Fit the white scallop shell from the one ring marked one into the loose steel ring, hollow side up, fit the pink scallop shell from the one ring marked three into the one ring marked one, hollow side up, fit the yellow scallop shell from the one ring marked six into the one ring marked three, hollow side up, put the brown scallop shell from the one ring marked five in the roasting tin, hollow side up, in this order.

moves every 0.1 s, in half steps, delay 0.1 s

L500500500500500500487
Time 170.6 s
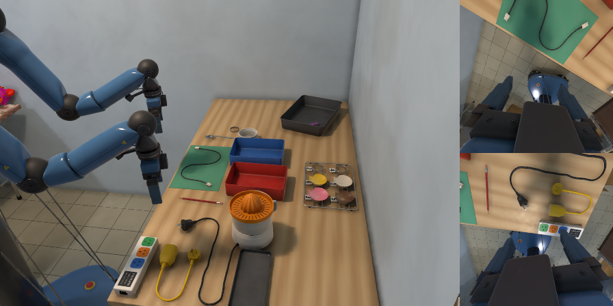C533 R435672468500600500514500401094e361636448 L420670569500600500514500401094e346636553

R501494501501500493500 L508498511501496496500
R504484501503500480500 L521494530504492487500
R506472500503500472500 L536490554506488483500
R506460500503500469500 L550486574506488483500
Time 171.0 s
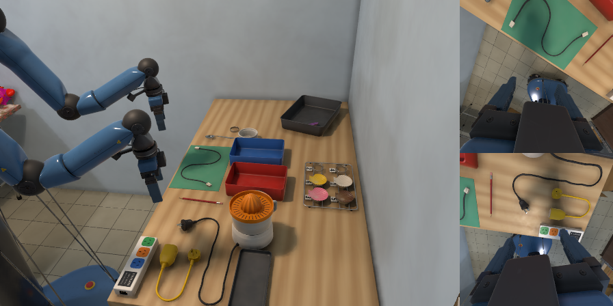C533 R436669468513599502514500401094e356638447 L425669575508600503520501402081e347636555

R507460501505500470500 L560484587506488483500
R508470503505500470500 L563484592506488483500
R507482501503500477500 L563486592506488483500
L563484592507486482500
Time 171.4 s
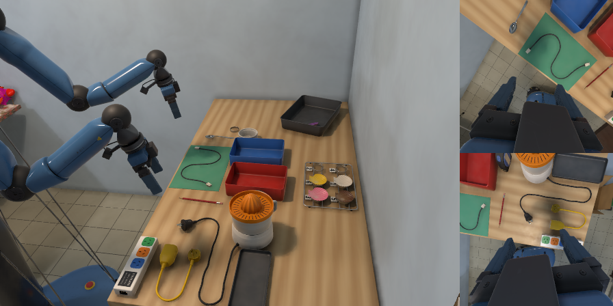C533 R437662468533594504514500401094e348641446 L439666595519598508529502404081e355630563

L563482592506486480500
L563482592506488480500
L561484591507488482500
L560484590507488482500
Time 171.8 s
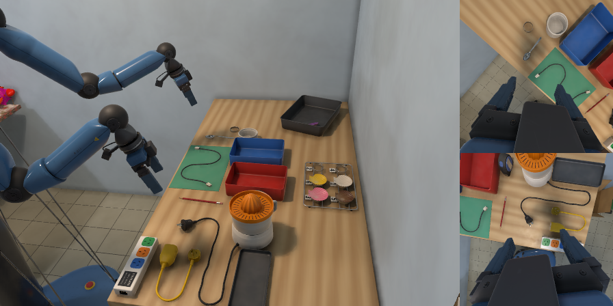C533 R437662468534594505514500401094e348641446 L453663615531594515538502408081e363621572

L552484578507488482500
L541486558507486482500
R499498499 L522490534506490486500
R499498499 L508494511
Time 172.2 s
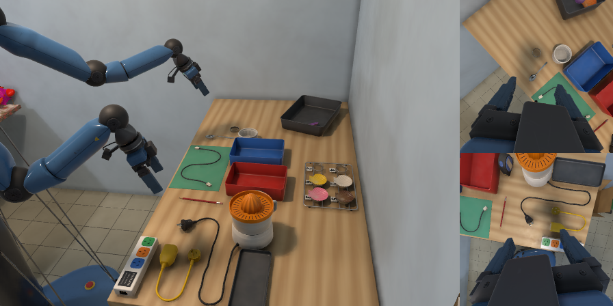C533 R437662468534594505514500401094e348641446 L462660629541589522546500411081e368614578

L501498501
hold
hold
B501501499
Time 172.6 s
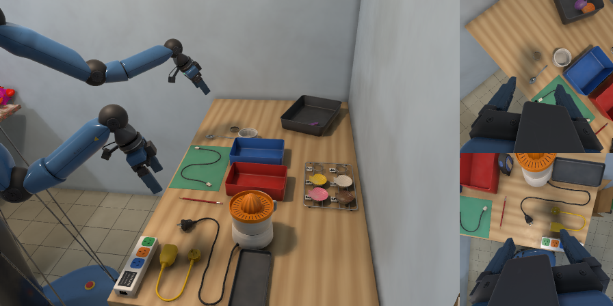C533 R437661468534594505514500401094e348641446 L462660629541588522547500412081e368614578

B503502496
B507504492
B510506488
B513509484
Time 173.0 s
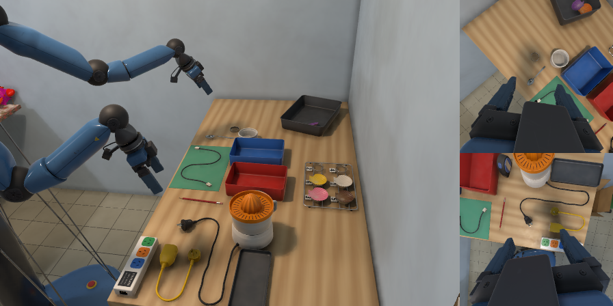C533 R439661467534594504512500401094e350641446 L467659627542588521544500410081e372614578

B516510480
B519512476
B522514473
B524515471
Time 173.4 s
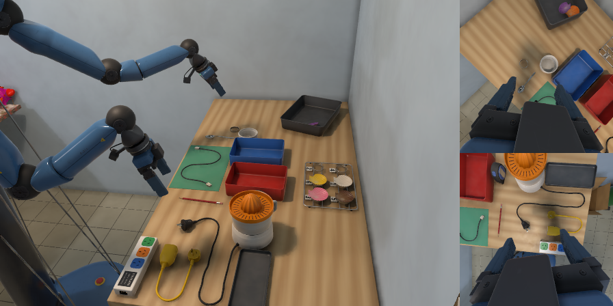C533 R445661463534594501504500400094e354641449 L485660621543588518538500407081e386614579

B526516468
B528517465
B531519463
B532519461
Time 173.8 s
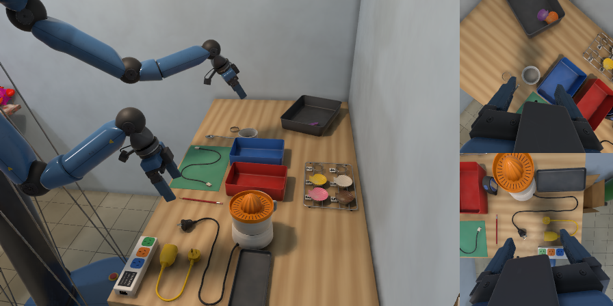C533 R453661456534594498494500400094e361641452 L509660609545588513528500404081e407614578

B533520459
B534520459
B535521458
B534521458
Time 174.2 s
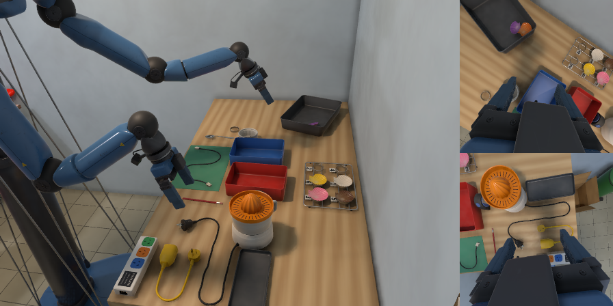C533 R461661447534594493481500402094e370641455 L537660591546588507515500401081e431614573

B534521458
B534520458
B534520459
B532520461
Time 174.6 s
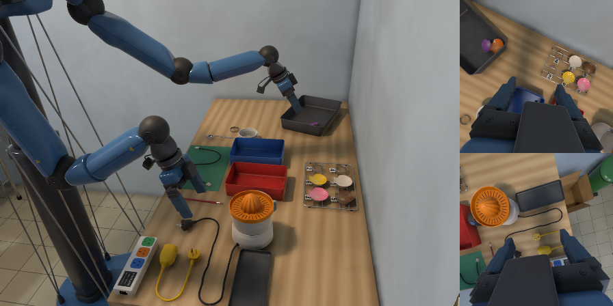C533 R469661437532594489468500405094e379641456 L562660570547588501502500400081e455614566

B530519462
B529517464
B527516467
B525516470
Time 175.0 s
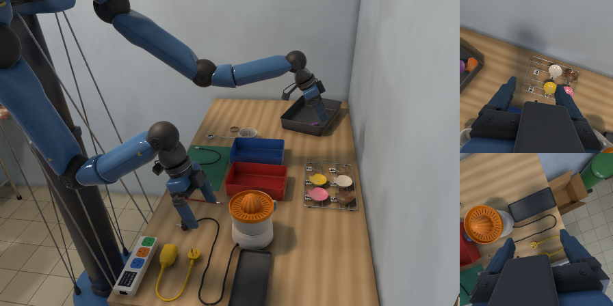C533 R474661427531594485458500409094e387641457 L582660549547588496491500400081e475614557

B522514473
B520512476
B517511479
B514509483
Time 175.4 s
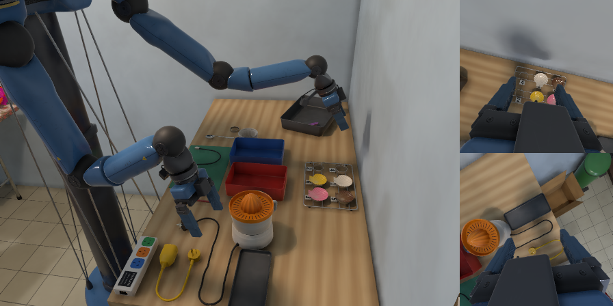C533 R477662420530594483451500413094e392641456 L594660533546588493483500401081e488614550

B510507487
B507505490
B504503494
hold
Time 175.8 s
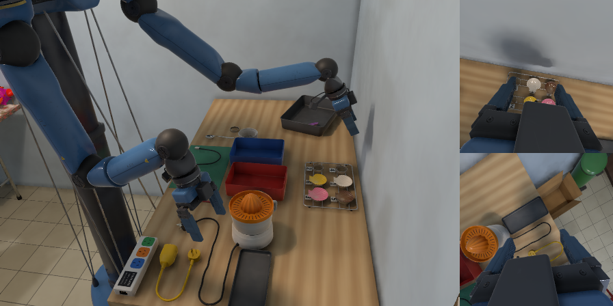C533 R478662418529594482448500414094e394641456 L598660527546588491480500402081e493614547

hold
hold
R500504500 L500504500
R500514500e500514500 L500514500e500514500
